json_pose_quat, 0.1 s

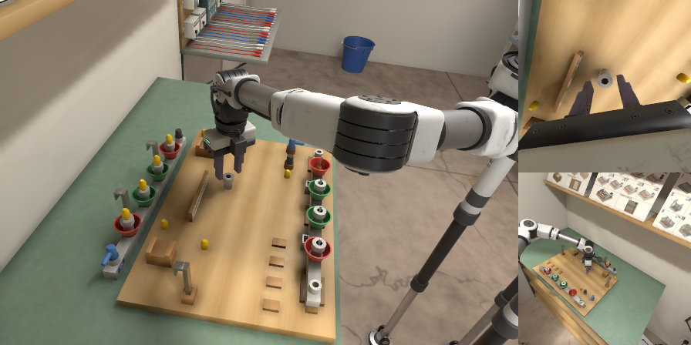R 759 -51 75, 0 0 -100, -72 -69 0, 42. Base. Camera 638 628 652, 5 -77 -64, -99 -14 9
{"arm": {"position": [0.759, -0.051, 0.075], "rotation": [0.000, -0.920, 0.392, 0.001], "gripper": 0.042}, "base": [0.000, 0.000, 0.000]}

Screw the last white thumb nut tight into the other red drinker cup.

{"arm": {"position": [0.758, -0.051, 0.061], "rotation": [0.000, -0.920, 0.393, 0.001]}}
